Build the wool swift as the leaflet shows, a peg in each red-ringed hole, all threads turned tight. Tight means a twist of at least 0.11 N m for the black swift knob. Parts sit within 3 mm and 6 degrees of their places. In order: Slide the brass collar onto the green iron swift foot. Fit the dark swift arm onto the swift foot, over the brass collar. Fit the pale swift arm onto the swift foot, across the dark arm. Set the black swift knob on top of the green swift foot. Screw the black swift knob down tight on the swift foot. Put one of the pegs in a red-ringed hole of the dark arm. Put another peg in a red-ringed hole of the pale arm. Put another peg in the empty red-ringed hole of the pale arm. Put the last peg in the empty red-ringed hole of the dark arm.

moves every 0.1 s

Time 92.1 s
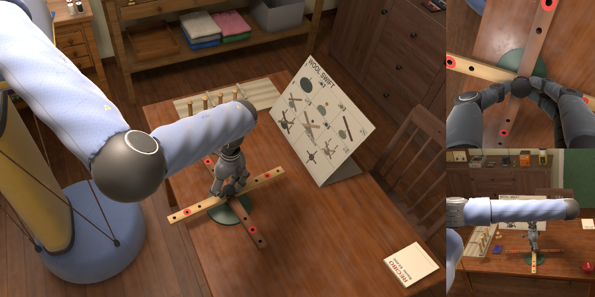C550 R508760426500600499578500563032t500471676i515526678m485525678e462620345

R497499502500533499500
R497499502500533499500
R497500502501534500500
R497500502501534500500
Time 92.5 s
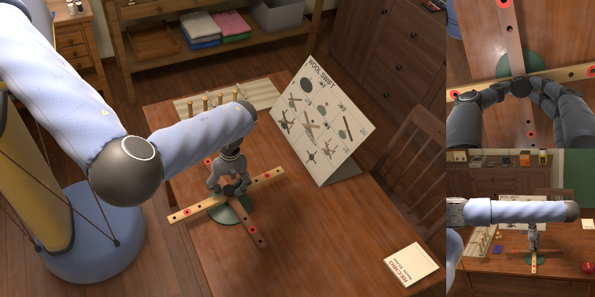C550 R507760426500600500598500518032t500471676i515526678m485525678e460622345

R497499502500534500500
R497499502500534500500
R497500503500534500500
R497500502500528500500
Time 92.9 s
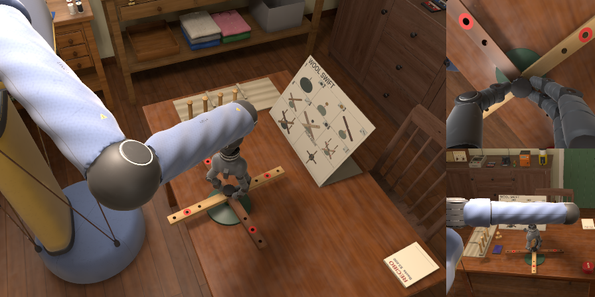C550 R507760426500600499595499470032t500472676i515527678m485526678e459625344

R497500502500515500500
hold
hold
R499498501500500500500
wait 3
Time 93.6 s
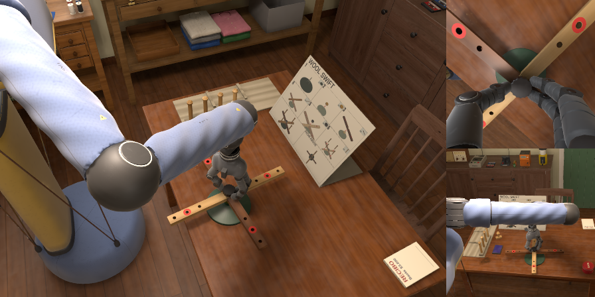C550 R507759426500600499592499462032t500471676i515527678m485526678e459625344

R498499501500497500500t500508498
R497500502500494500500t500503499i500496499m500497499
R497500502500493500500t500499500i500501500m500501500
R498500502500490500500t500498500i500502500m500502500
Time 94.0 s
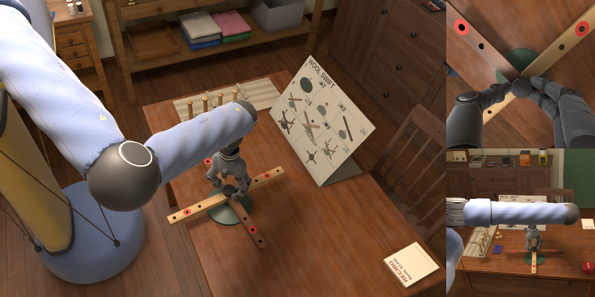C550 R507760426500600499595499468034t500471676i515528678m485527678e459625344

R498500501500476500500t500497500i500502500m500502500
R499499501500460500500t500496500i500503500m500503500
R499498500500452501500t500495500i500506500m500506500e503495501
R499498501500450501500m500506500
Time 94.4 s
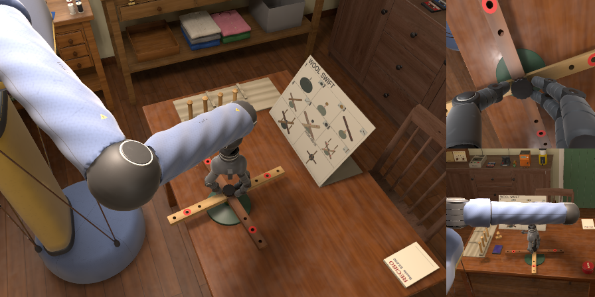C550 R507760426500600499599500517042t500467676i515532679m485531678e459624344

R500498500500449500500i500503500
R500498500500450500500t500499500m500501500e502495501
R500498500500450500500
R500498501500450500500
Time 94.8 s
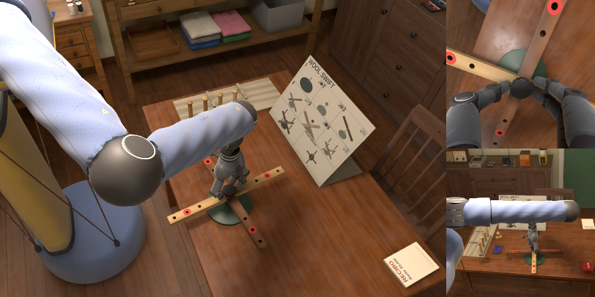C550 R507760426500600500562500579048t500465676i515535679m485535678e460622345

R499499500499450500500
R500498500499450500500e505494503
R500498501500450501500
R499498501500450501500
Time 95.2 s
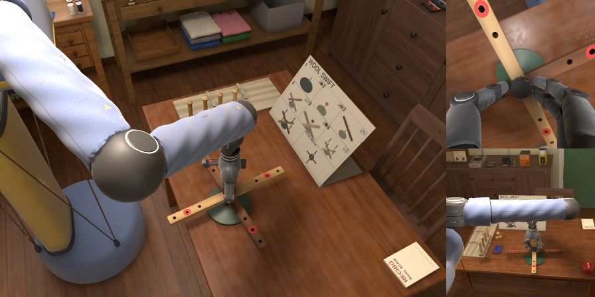C550 R508760426500600500493500600047t500465676i515535679m485535678e462620346

R498499501499450500500
R499498501499450500500e504496503
R500498501500450500500
R500498501500450500500
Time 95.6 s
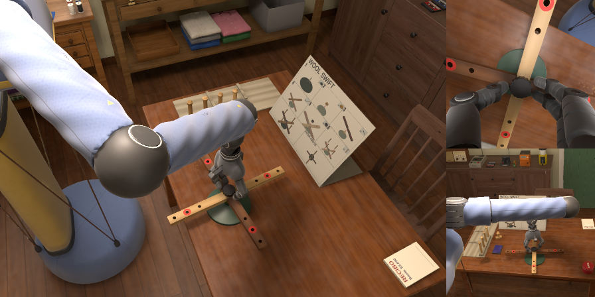C550 R508760426501600499428501569047t500465676i515535679m485535678e463618346

R498499501500450501500e504495503
R498498502500450501500
R499498502500450500500
R498499501499450500500e504496503
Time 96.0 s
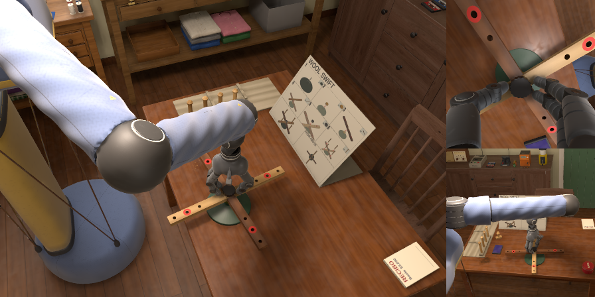C550 R508760427500600500400500504047t500465676i515535679m485535678e464616347

R499498501500450500500
R499498502500450500500
R498498501500450500500e504493503
R498498501499450500500
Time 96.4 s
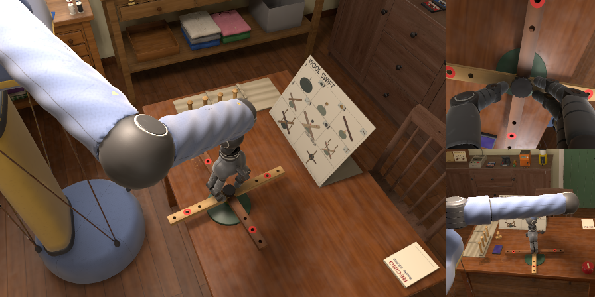C550 R507760427500600500423500436047t500465676i515535679m485535678e466613348

R499498501499450500500
R498499500500450501500
R498499500500450501500
R498498500500450500500e504492503
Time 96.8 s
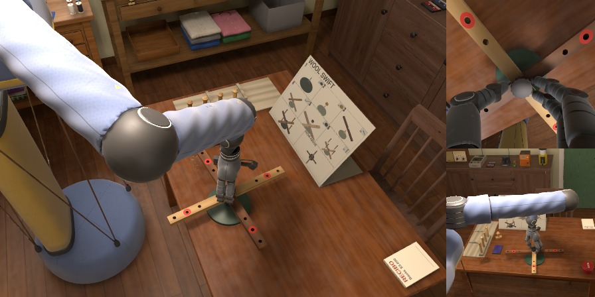C550 R507760427500600499486499401047t500465676i515535679m485535678e467611349

R498498500500450500500
R499498500500450501500
R498498500499456501500
R499498500499474500500
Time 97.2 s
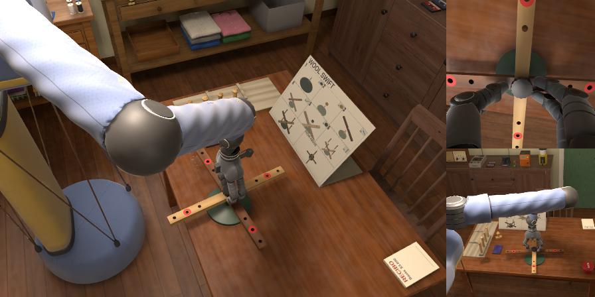C550 R507760427500600499553499415047t500465676i515535679m485535678e469608351

hold
hold
R498498501500503500500t500501500i500497499m500498500
R498498501500505500500t500504500i500494499m500495500
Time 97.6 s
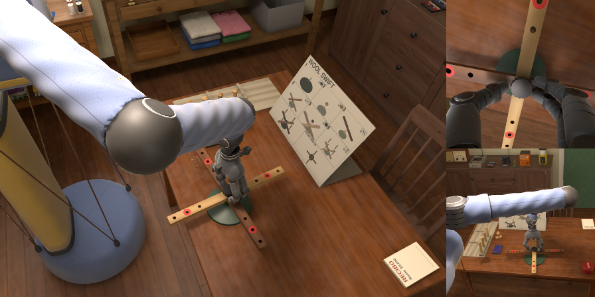C550 R507760427500600499559499419047t500465676i515535678m485534678e469608351

R499499501500506500500m500495500
R499499501500509500500t500504500i500495500m500495500
R499498501500524499500t500504500i500496500m500495500
R499498501500541499500t500504500i500501500m500495500e497504497
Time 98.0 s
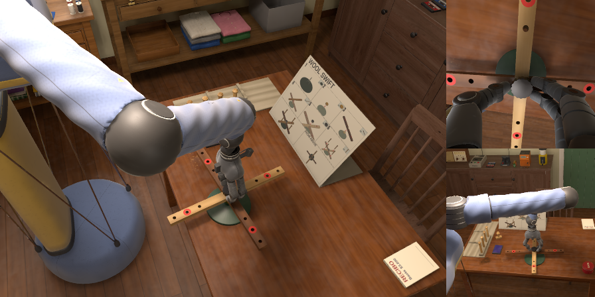C550 R507760427500600499542499409037t500469676i515529678m485529678e468609350

R499499501501549499500t500504500m500499500
R500499501501550499500t500501500i500498500m500499500
R499499501500550499500t500504498i500494499m500495498
R499499501500550500500t500508497i500491498m500492497e498506499
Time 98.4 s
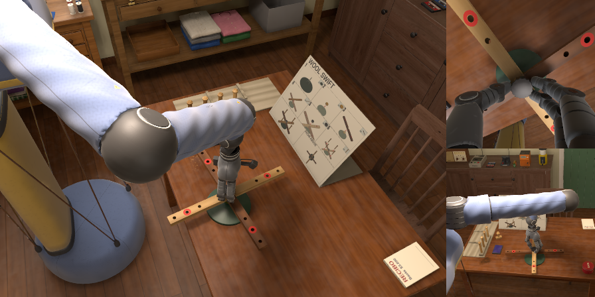C550 R507760427501600499472500404034t500471676i515529678m485528678e467612349

R500499501500551500500
R499498501500551499500t500509498m500493498
R499498500500550499500e497506498
R499499500500550499500
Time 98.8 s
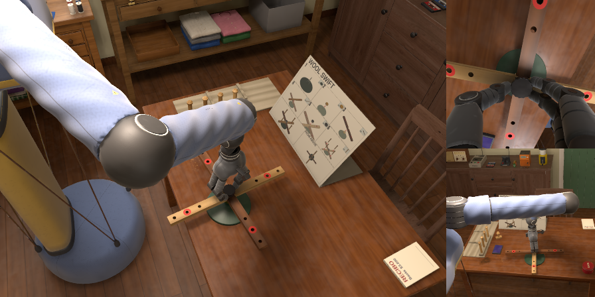C550 R508760427500600499415500448032t500472676i515527678m485526677e466614348

R499498500500550499500
R499498500500551500500
R499499500501551500500e498504499
R498499500500550499500
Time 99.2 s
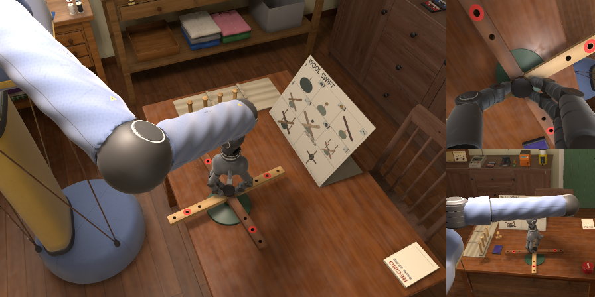C550 R508760427500600499402500519032t500471676i515527678m485526677e464616347

R498499500500550499500
R498499500500550500500
R498499500500551500500
R497499501500550499500e498504499
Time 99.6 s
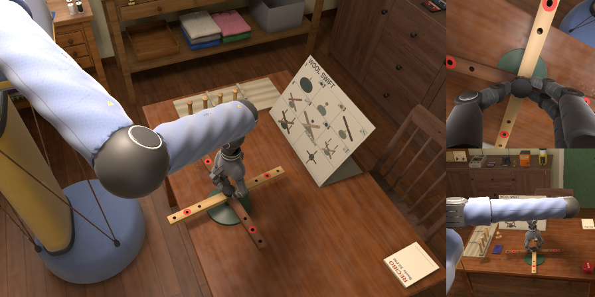C550 R508760426500600499440501580032t500471676i515527677m485526677e463619346

R497499501500551499500
R497499501501550500500
R497499501501550500500
R497499501500551499500e497504498
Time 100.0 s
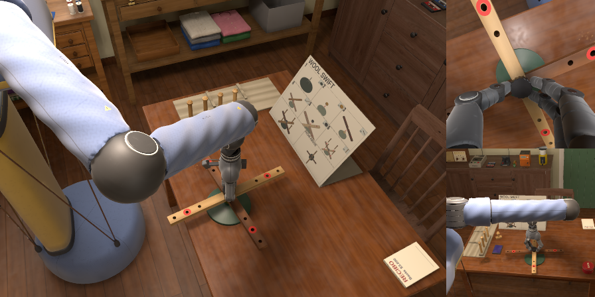C550 R508760426500600499509500600032t500471676i515527677m485525677e461621345

R497499501500551499500
R497499502500550500500
R497499502500550500500
R497499502500550499500e498504499
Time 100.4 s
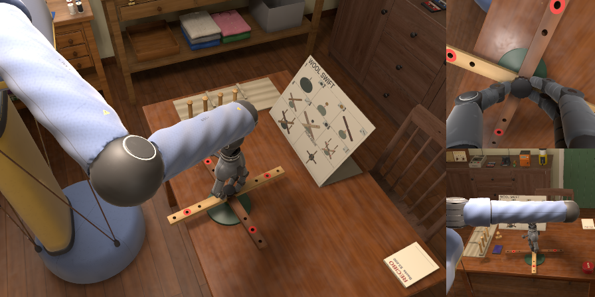C550 R508760426500600499574501568032t500471676i515527677m485526677e460623345

R497499502501551499500
R497499502501550499500
R497499502500550500500
R497499503500550500500e498506500
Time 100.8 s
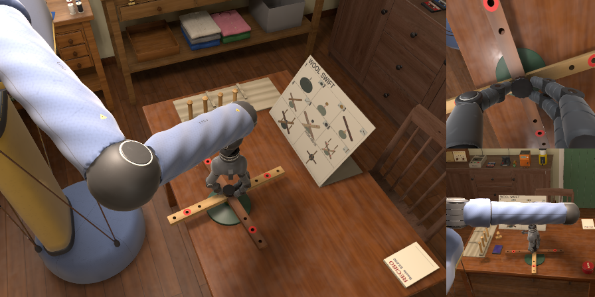C550 R507760426500600499600500501032t500472676i515528678m485526678e459625344

R498499503500545499500
R498499502500527499500
R498499502
hold
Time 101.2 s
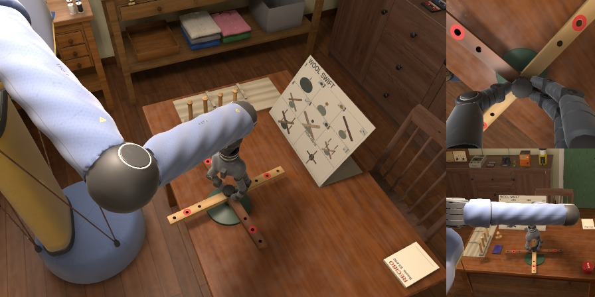C550 R507760426501600499591499460032t500473676i515528678m485527678e458626344

hold
R499498501500500500500
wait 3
R499498501500500500500
hold
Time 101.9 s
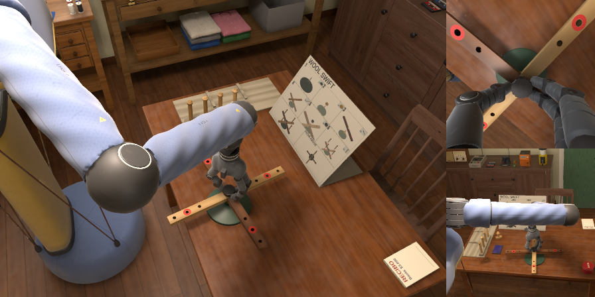C550 R507760426500600499591499459032t500472676i515528678m485527678e458626344

hold
hold
R499499501500497500500t500507498m500494499
R498499502500494500500t500503499i500497499m500498499
R498499502500493500500t500499500i500501500m500501500
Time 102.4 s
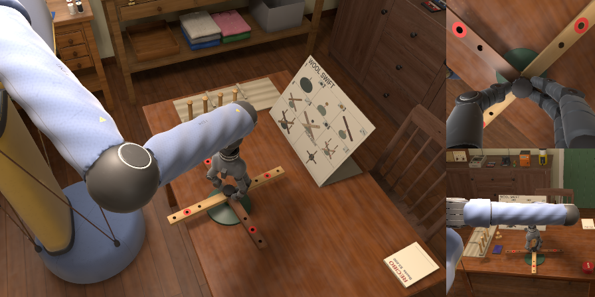C550 R507760426500600499593500464033t500472676i515529678m485528678e458626344

R499499501500491500500t500498500i500502500m500502500
R499499501500476500500t500496500i500503500m500503500
R499499501500459500500t500496500i500504500m500504500
R499499500500451500500t500494500m500505500e503494501
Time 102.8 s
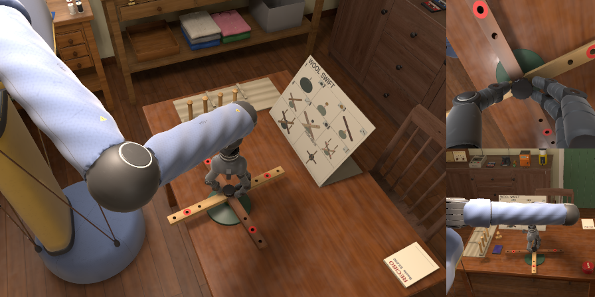C550 R507760427500600499600500506041t500468676i515532678m485531678e459626344

R499498500500450500500m500504500
R499498500500450500500
R499498500499450501500i500501500
R499499500499450501500
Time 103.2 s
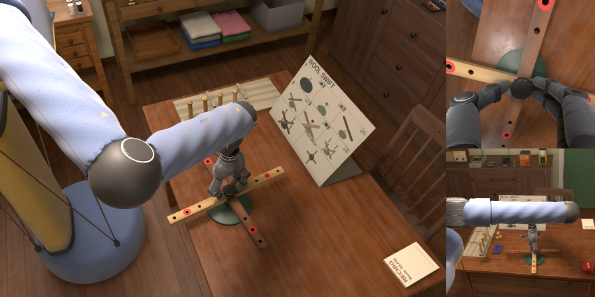C550 R507760426500600499570500571047t500464676i515534678m485535678e460624345

R500499500500450500500e503495502
R500498500500450500500
R500497501500450500500
R499499501500450501500
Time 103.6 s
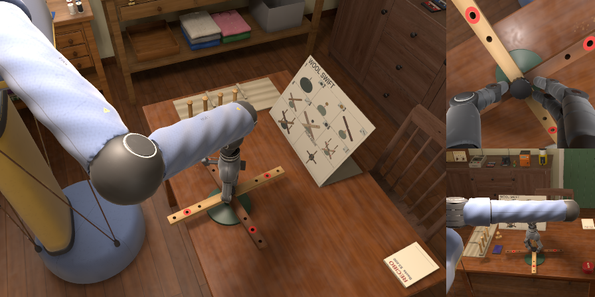C550 R507760426500600500505500600047t500464676i515534678m485535678e461622345

R500498501500450500500e504496503
R500498501499450500500
R499498501499450500500
R499498501500449501500e504496503
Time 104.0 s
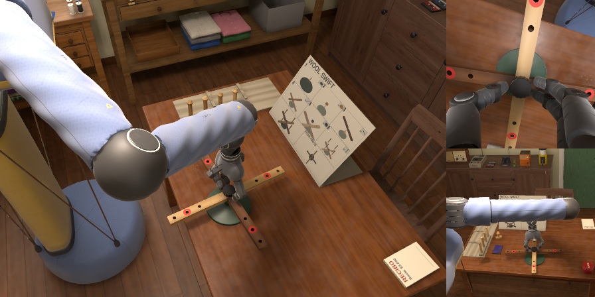C550 R508760426500600499437501577047t500464676i515534678m485535678e462620346

R498499501500450501500
R499498502500450500500
R499498502500450500500e504495503
R499498501500450500500
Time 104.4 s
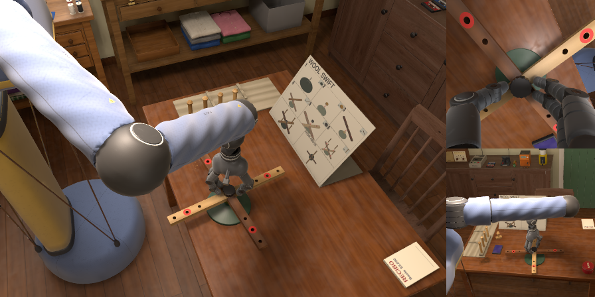C550 R508760427500600499401500515047t500464676i515534678m485535678e464618347

R499498501500450500500
R498499501499450500500e504495503
R498498501499450500500
R498498501500450500500
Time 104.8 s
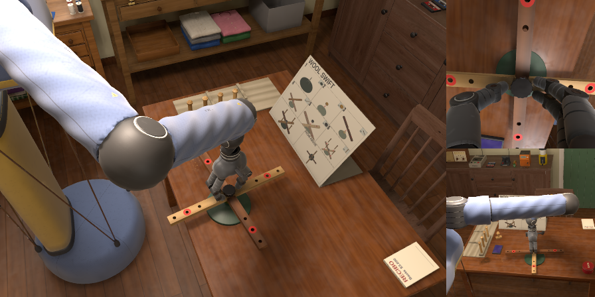C550 R508760427501600499417500445047t500464676i515534678m485535678e465615348

R498499501500450501500
R498498500500450501500e504494503
R499498501500450500500
R498498501500450500500
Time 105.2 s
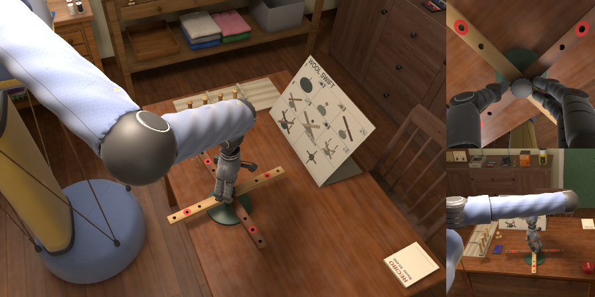C550 R507760427501600500475500403048t500464676i515534678m485535678e466613349

R498498500499450500500e504494503
R498498500499450500500
R499498500500450501500
R498499500500456501500
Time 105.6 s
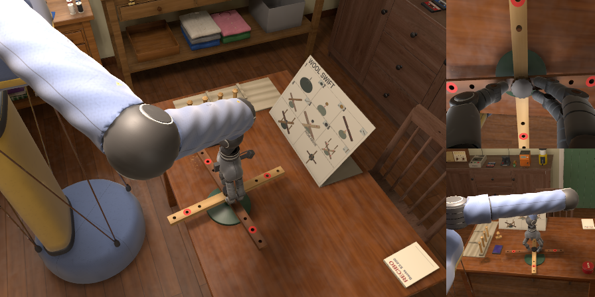C550 R507760427500600499546499411048t500464676i515534678m485535678e468610350

R499499500500474500500
hold
hold
R498498500500503500500t500501500i500499500m500499500
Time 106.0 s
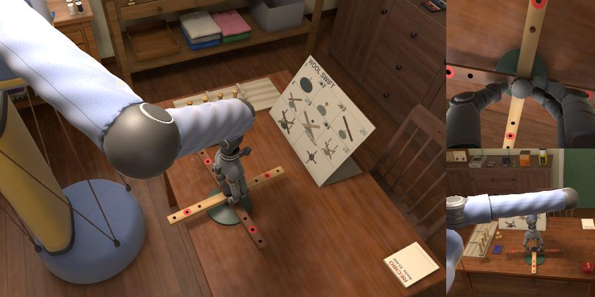C550 R507760427501600499558499419047t500464676i515534678m485535678e468610350

R498498500500505500500t500504500i500495500m500495500
R499498501500506500500
R499498501500509500500t500504500i500496500m500495500e502501503
R499499501500524500500t500504500i500496500m500495500
